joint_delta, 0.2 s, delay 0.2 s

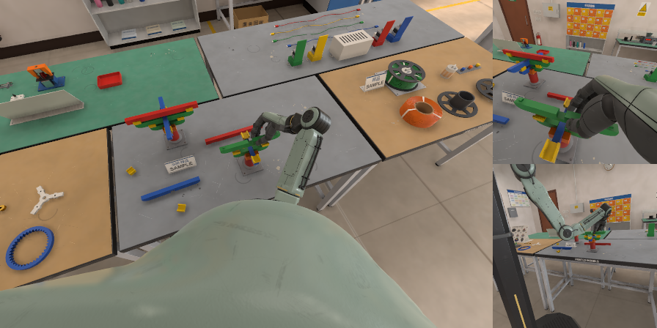R joints 14 20 97 45 -98 -17, 610 57 185, -23 45 -86, 88 47 0, 12, tips 20 39 149, 31 70 150, 8 71 150, -14 52 67. Torso joints 726. Base. Head 10 60. Camera 96 12 870, 49 9 -87, 17 -98 0

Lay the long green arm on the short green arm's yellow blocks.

R501496493500507492488t504528490i497485494m499486494r499500500 B500500500
